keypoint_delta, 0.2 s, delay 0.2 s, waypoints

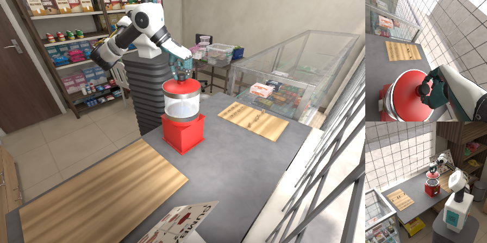R -10 249 610, 1 100 -3, 100 -1 -5, 14, tips 9 26 124, 21 64 126, 7 45 70, -10 42 62, -22 41 56. Base. Camera 584, -2 61 79, 100 3 0

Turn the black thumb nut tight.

R500499499495500502504500502t508497500i494502500m500500499r500500500l500500500 B500501499
